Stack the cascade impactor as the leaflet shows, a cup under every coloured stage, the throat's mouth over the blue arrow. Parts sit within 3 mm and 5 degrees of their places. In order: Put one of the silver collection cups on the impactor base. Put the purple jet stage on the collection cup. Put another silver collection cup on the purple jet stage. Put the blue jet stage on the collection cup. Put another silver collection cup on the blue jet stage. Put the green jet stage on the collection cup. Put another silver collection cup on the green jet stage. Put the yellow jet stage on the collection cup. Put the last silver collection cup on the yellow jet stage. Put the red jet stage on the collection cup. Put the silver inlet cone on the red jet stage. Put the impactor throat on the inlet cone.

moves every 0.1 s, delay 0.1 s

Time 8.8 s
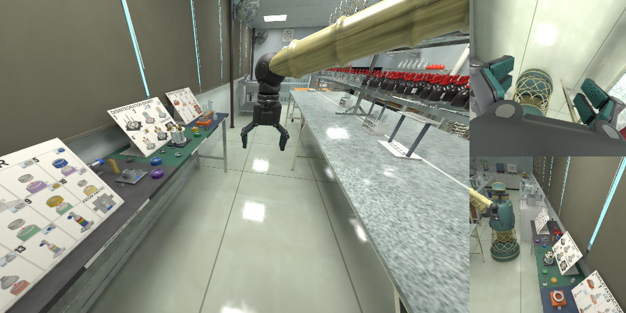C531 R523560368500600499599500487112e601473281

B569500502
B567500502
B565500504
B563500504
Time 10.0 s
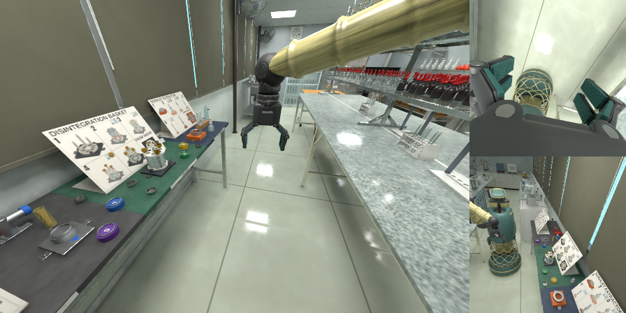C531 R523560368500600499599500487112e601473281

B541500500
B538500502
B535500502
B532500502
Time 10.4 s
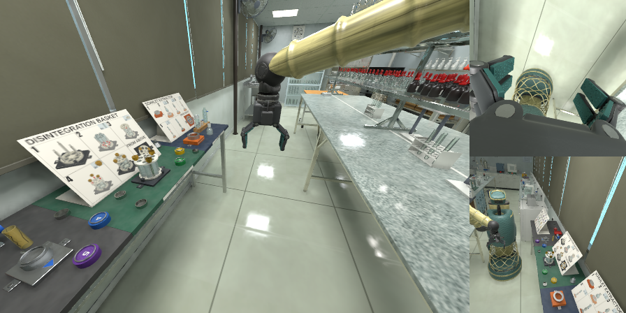C531 R523560368500600499599500487112e601473281

B529500501
B525500501
B522500501
B519500501
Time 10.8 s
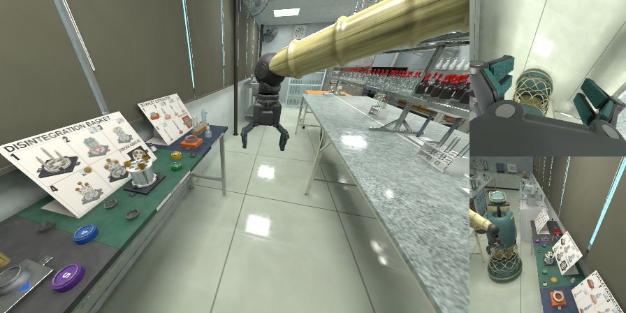C531 R523560368500600499599500487112e601473281

B515500501
B512500501
B509500501
B505500500
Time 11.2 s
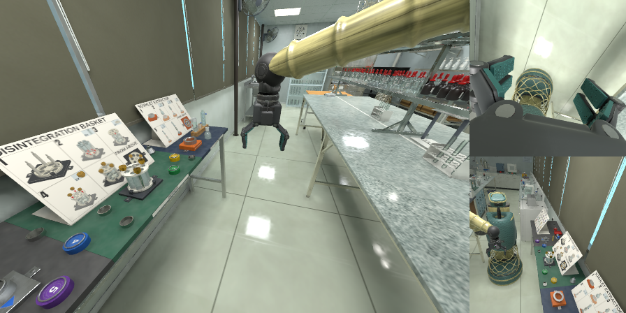C531 R523560368500600499599500487112e601473281

B502500501
B501500505
B502500513
B503500521
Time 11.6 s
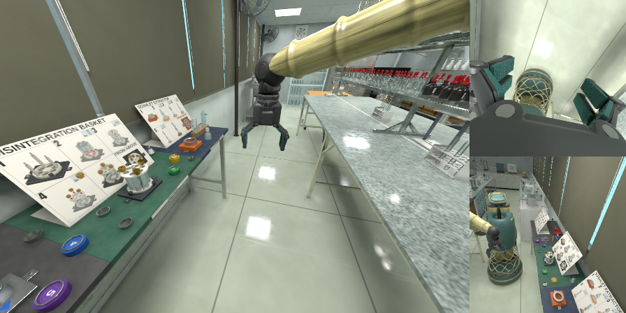C531 R523560368500600500599500487112e601473281

R498500501 B504500529
B505500537
B506501545
R499501500 B507501552
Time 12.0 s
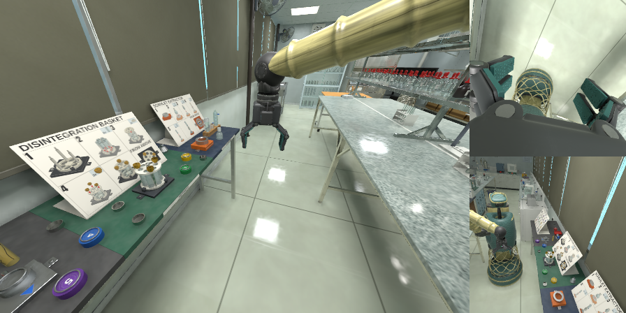C531 R523560368500600500599500487112e601473281

B508501558
R499500500 B509501564
B510501570
B511501574
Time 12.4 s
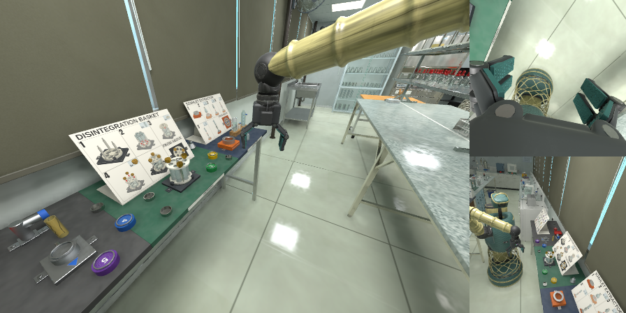C531 R523560368500600499599500487112e601473281

R499500500 B512501577
B512501580
B512501582
B512501583
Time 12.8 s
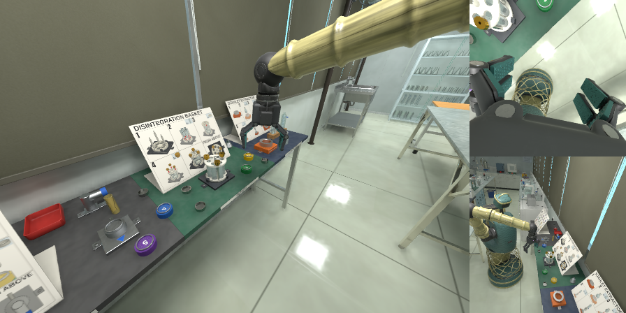C531 R523560368500600499599500487112e600473281

R499499500 B512501583
B512501582
B512501581
B511501579
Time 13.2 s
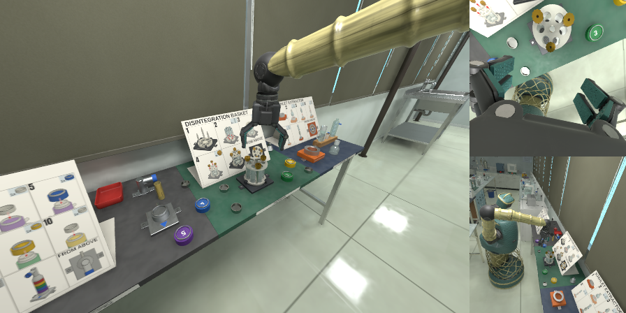C531 R523560368500600499599500487112e600473281

B511501575
B510501571
B509501566
R500500499 B509501561
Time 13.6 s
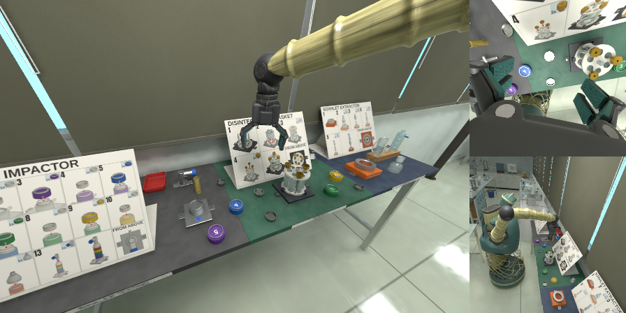C531 R523560368500600499599500487112e600473281

B508501554
B507501547
R501499499 B506501540
B504501533
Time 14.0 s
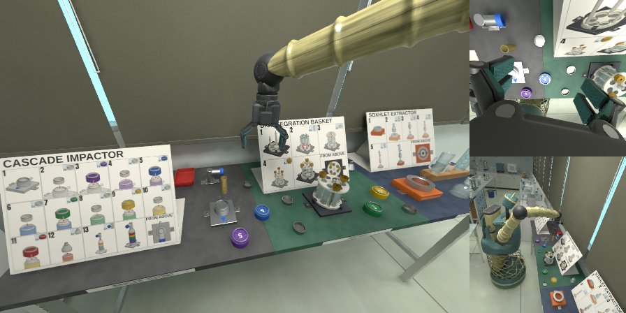C531 R523560368500600499599499487112e600473281

B503501524
B502501516
R501500500 B501501508
hold
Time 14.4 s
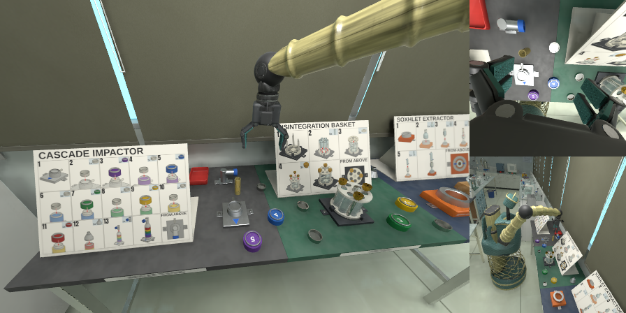C531 R523560368500600499599500487112e601473281

hold
hold
R500508502501508499460 B500500500
R502517504501515499460
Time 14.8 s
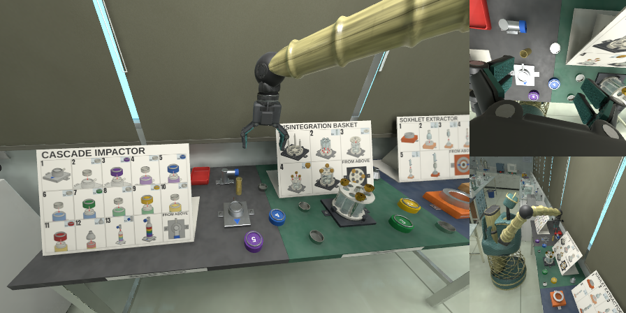C531 R523560368500600499599500487112e601473281

R502520505501518499460
R502520505502519499462
R501520504502519498500e483495501
R501520504502518498500
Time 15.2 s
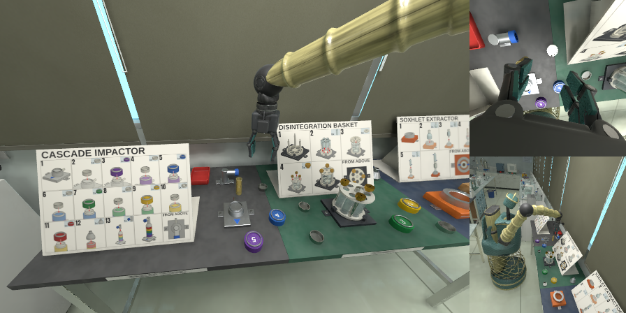C531 R524568370502600501593499462059e594470281

R502520505501518499500
R502520505502519499500
R502520505502519498500
R502520504502518498500
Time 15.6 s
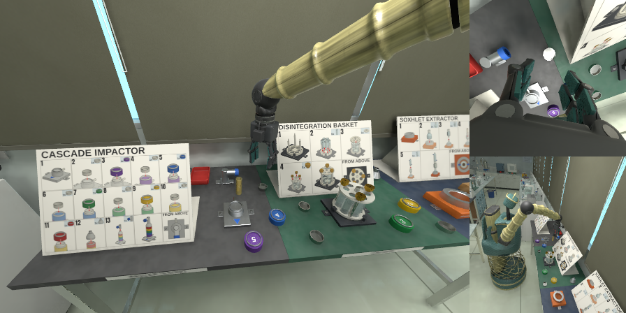C531 R525577372505600502578498438059e586468282

R502520504502518499500e480498506
R502520504502519499500e481499507
R502520505501519499500
R501520504501518498500
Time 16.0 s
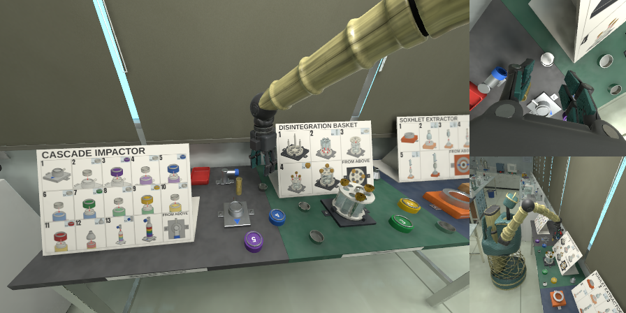C531 R526586374508600503558498418059e577467284

R502520504502518498500
R502520503502518499500
R502520503502515499500
R502519502501511499500
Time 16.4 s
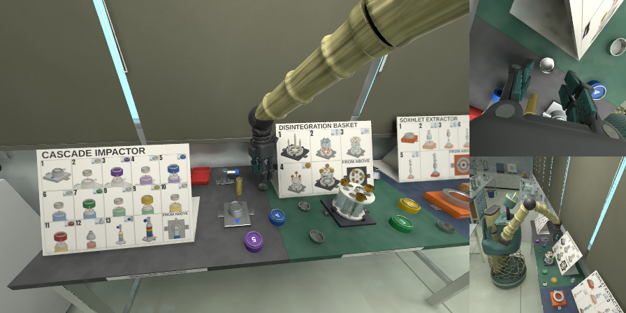C531 R527595376511599502533499406059e566468287

R501511500e494503505
R501503499501502500500e501501501
hold
R500499500500500500500
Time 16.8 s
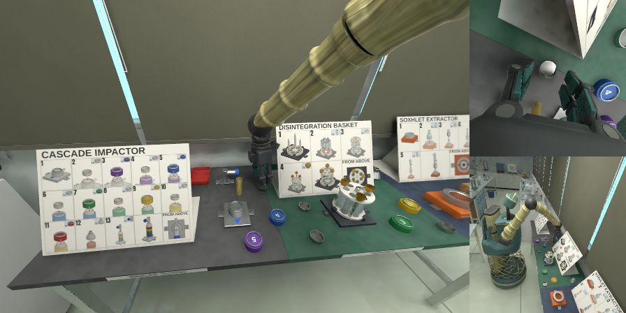C531 R528600376512599502523499403059e562468289

hold
R500502500
R502513500
R503524501
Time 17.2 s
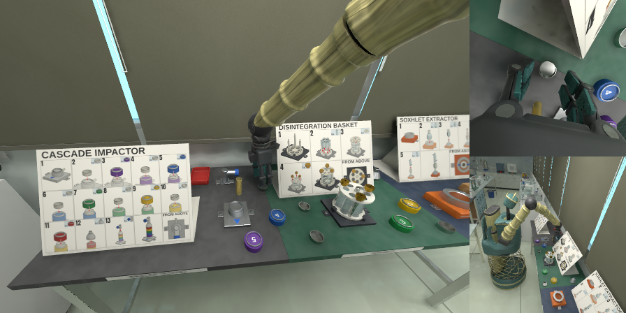C531 R528600376512599502523499403059e562469290

R503526502
R502519501
R501509500
hold
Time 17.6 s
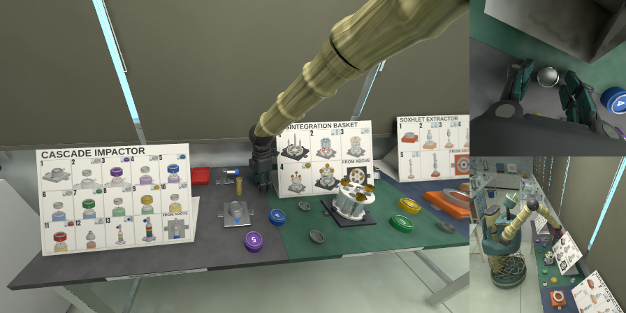C531 R529609377512599502523499403059e560472294

hold
R500500500500500500475
hold
hold
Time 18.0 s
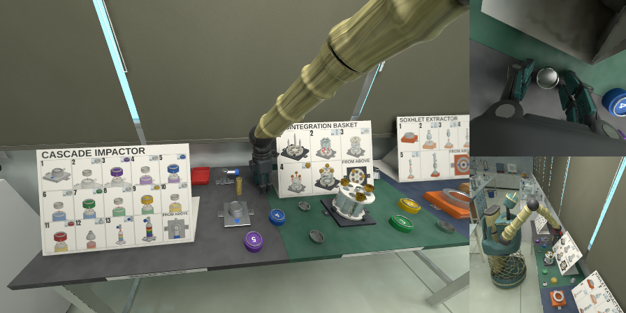C531 R529610377512599502523499403052e560472295

R500499500500500500493
hold
hold
hold
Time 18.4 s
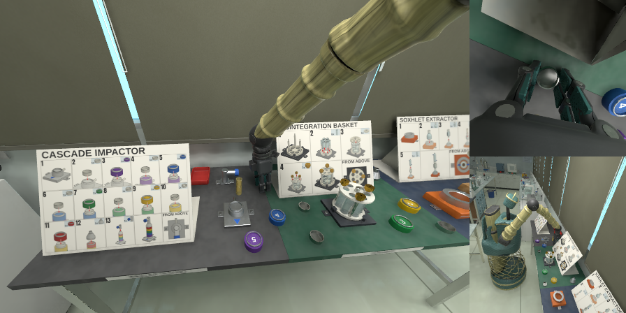C531 R529610377512599502523499403037e560472295

R498490498501496500500e507497494
R497481495501492500500
R496480488500487500500
R495484482499483500500
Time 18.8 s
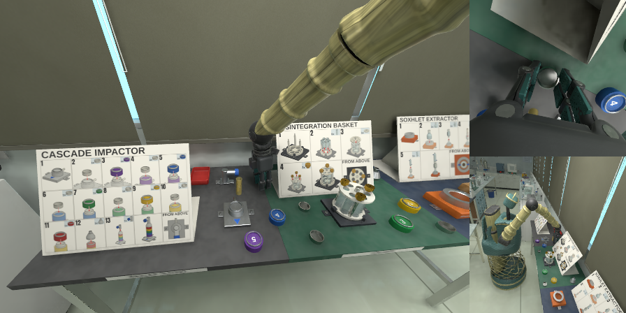C531 R528605375512599504531500405037e562470292

R495489478499481500500
R495491477500481500500e520493484
R495492477500481500500e521494486
R494493477500481500500e520495486
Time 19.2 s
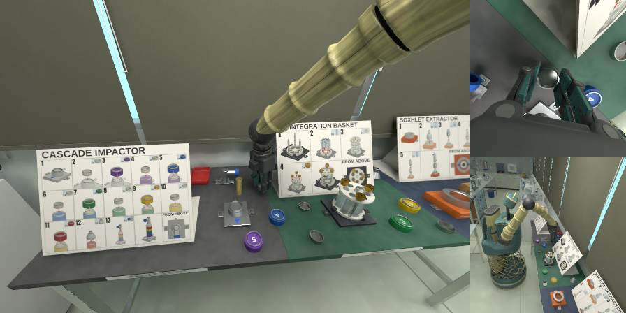C531 R526601366510599507556500417037e569467285

R493493477499481500500
R491493477499481500500
R488493480499481500500
R485493481500481500500
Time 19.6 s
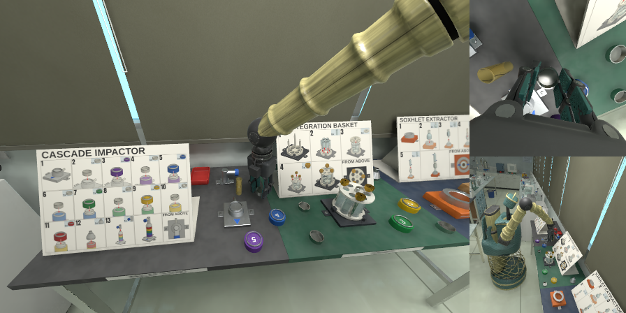C531 R523598356508599509578500437037e577465279

R482493483500481500500e514501496
R481493485500481500500
R480494488499481501500
R478494490499481501500
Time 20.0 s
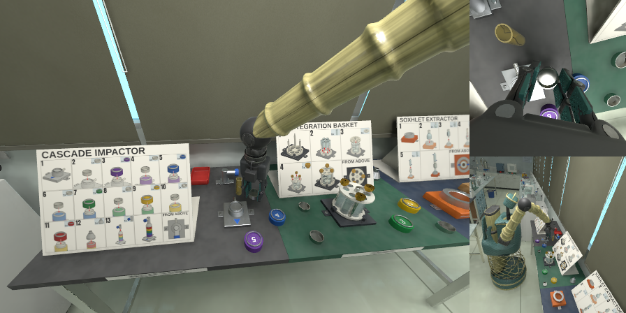C531 R515595349505599511592499462037e582465277

R477494491500481500500
R476495491500481500500e505505509
R476498491500481500500e505507512
R478503493500482501500e503508513
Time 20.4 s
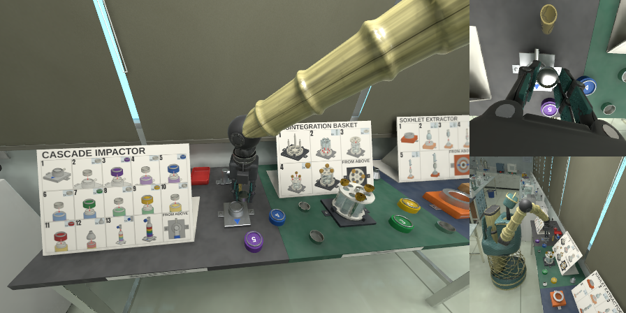C531 R506593345502599512599499490037e584466279

R485512495500486501500e499508514
R493517497500491500500e497507514
R497513499
hold
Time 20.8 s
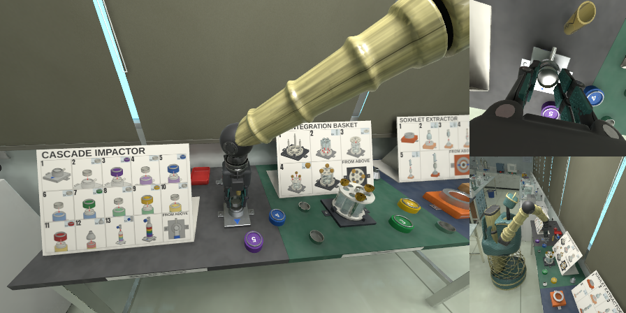C531 R500598343500599512600499508037e584469285

R500500499
hold
hold
R501503501
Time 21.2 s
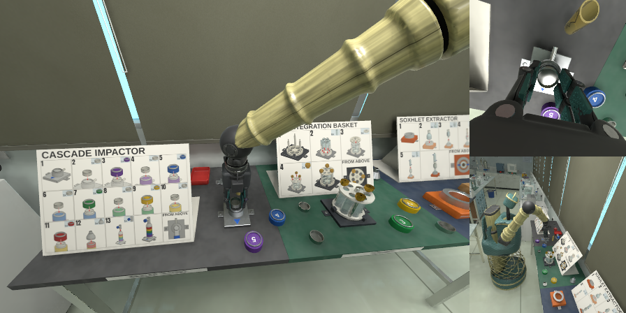C531 R500598343499599512600500508037e583470285

R502507501
R502508500
R501506500
R500504500
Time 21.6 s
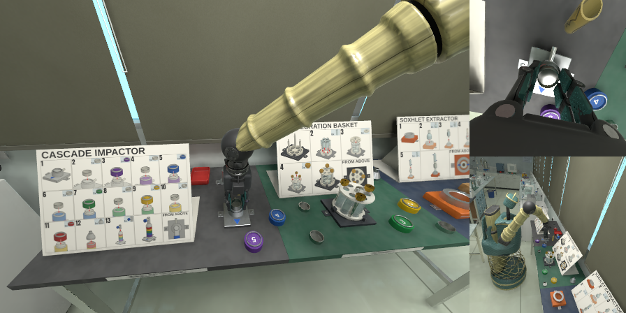C531 R501601343499599512600500508037e583470286

R500505500500500500521
hold
hold
hold
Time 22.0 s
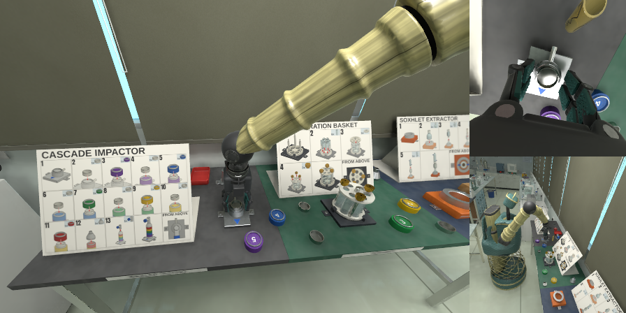C531 R501602343499599512600500508058e582470287

hold
hold
R501488494499500500500
R505477486498499500516
R513479470497499500500e527496479
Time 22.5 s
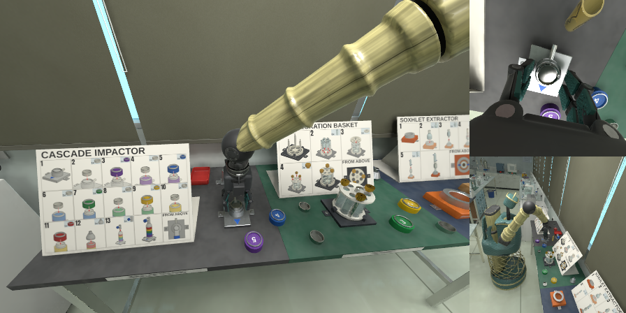C531 R502597340499599510600500508063e586469284

R520490457495499500500e531498477
R522499451494499499500e530499477
R522504452494499499500
R516512464495500499500
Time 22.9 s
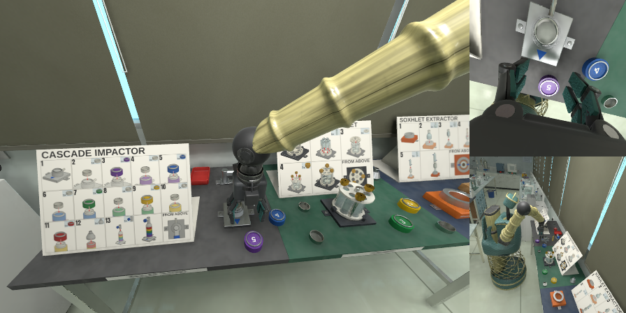C531 R509595324500600505600500510074e595468276

R510518478496500500500
R504514490497500500500
hold
hold
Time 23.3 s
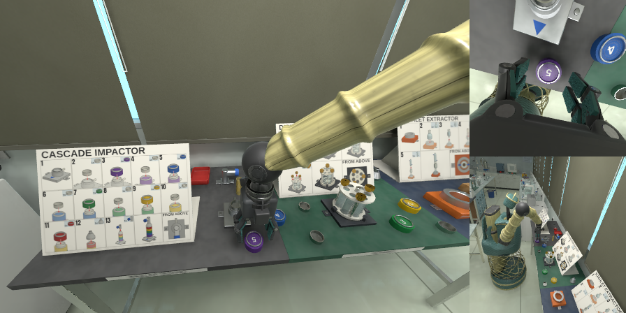C531 R513600315500600500600500510074e599468273

R500500500
R500503501
R500514501e494502511
R501524501e488503516
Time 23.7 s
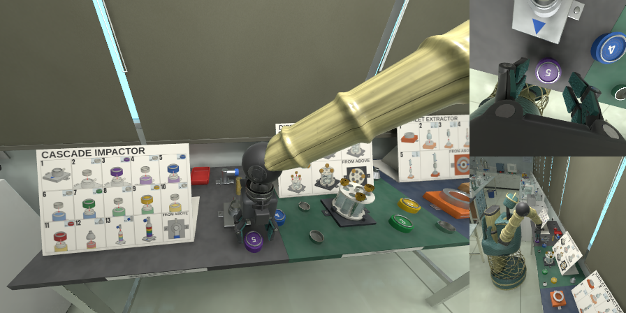C531 R513601316500600500600500510074e599469274

R501525501e486503516
R500519500e488502512
R500510500e493501506
R500503500e497501501
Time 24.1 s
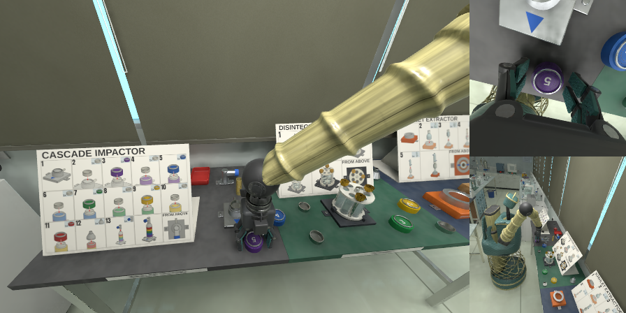C531 R514611316500600500600500510074e593470281

Re500500499
R500499499500500500474
R499500500
hold
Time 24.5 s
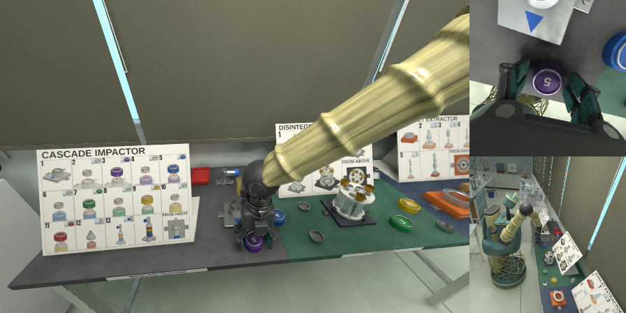C531 R514611316500600500600500509066e593470281

hold
hold
hold
R499487502500500500492
R498474505
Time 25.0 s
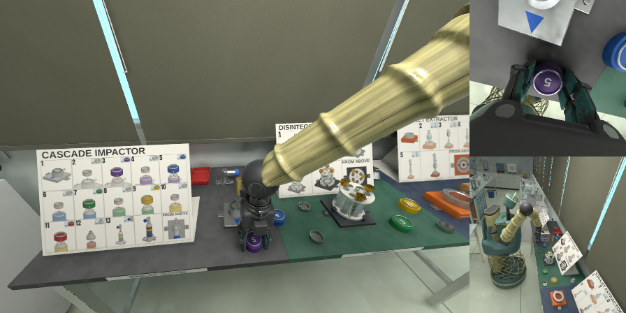C531 R514609316500600500600500510053e594470279

R493467516e512501493
R487467528e505504503
R483472537e496505511
R481477540e490506517
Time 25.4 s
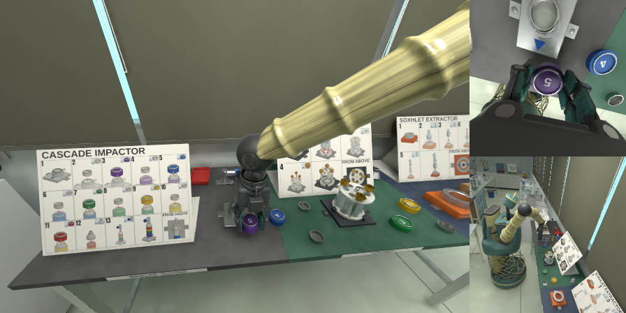C531 R510597324500600500600500510053e597470278

R480482542e485506521
R481487541e483507522
R486502529e485507520
R493515515501500500500e488506515
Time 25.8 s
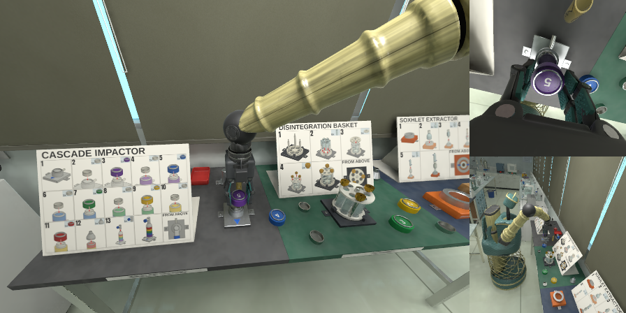C531 R502590342500600499600500510053e592473286

R498513505e493503508
hold
hold
hold
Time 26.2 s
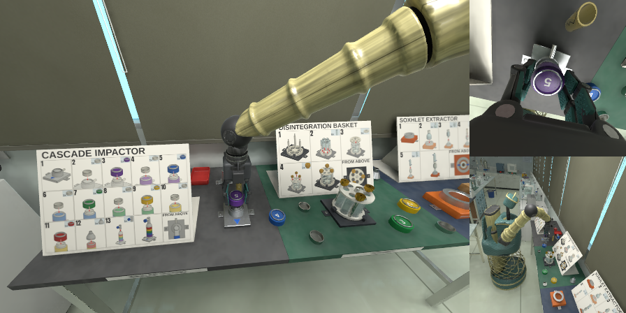C531 R501595344500600500600500510053e589474291

R499507500
R499513499
R499515499
R500513499
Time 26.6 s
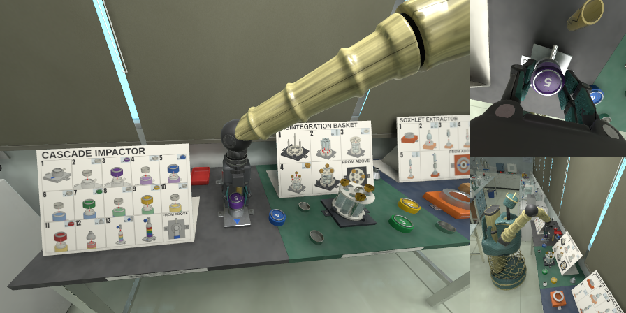C531 R500599344500600500600500510053e587475292

R500509500
R500506500
R500505500
R500505500500500500521
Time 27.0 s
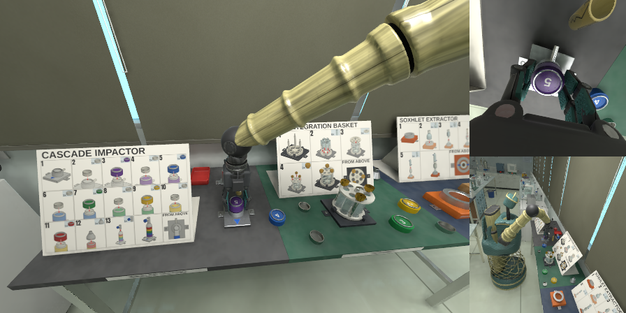C531 R500602344500600500600500510053e586475294

hold
hold
hold
hold
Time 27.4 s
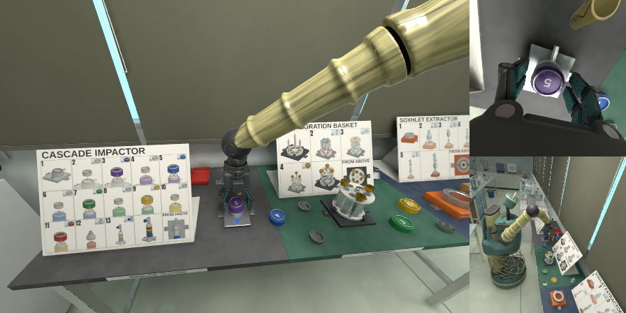C531 R500603344500600500600500510074e585476294

hold
R503486500e510499494
R510473500500500500484e519497486
R527474502e531498481
R543483504e540502479
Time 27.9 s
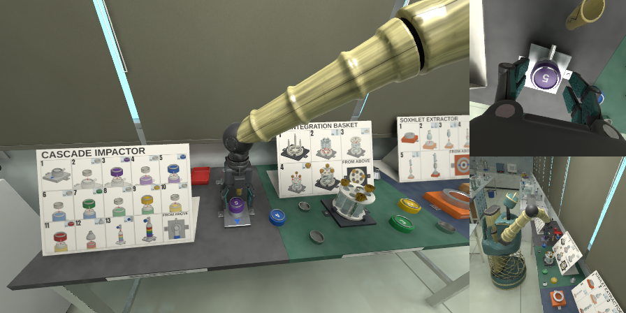C531 R502597344500600500600500510074e589475291

R553492505e545507480
R555497505e544509480
R554500504e541510481
R554502505e540512481
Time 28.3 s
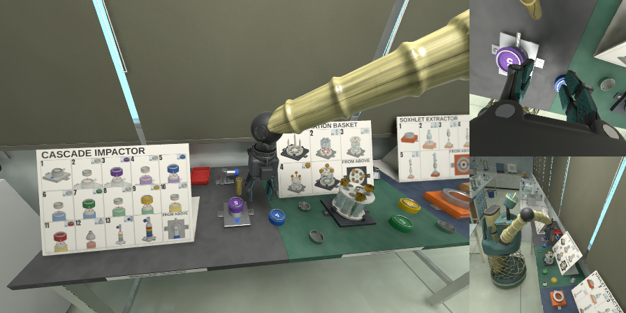C531 R523593346499600500600501510058e608477282

R555502505e539513480
R556503505e537514479
R555504505e535515480
R552507505e532516482
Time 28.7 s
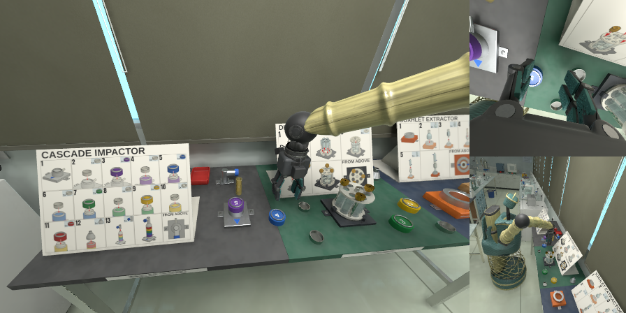C531 R546593348499600500600501510058e626483274

R539514504e522513490
R524518502e512510499
R510513501500500498500e504504502
hold
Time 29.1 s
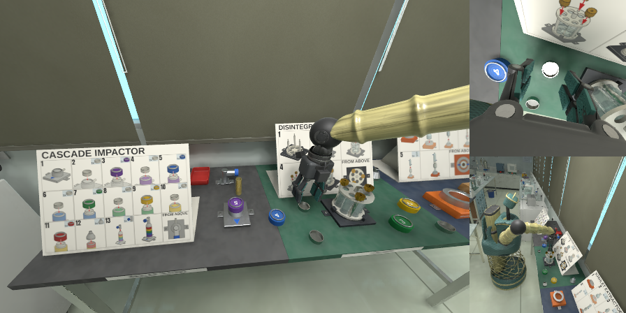C531 R563599350499600500600501510058e637490269

R500500500
hold
R500502500
R500513500
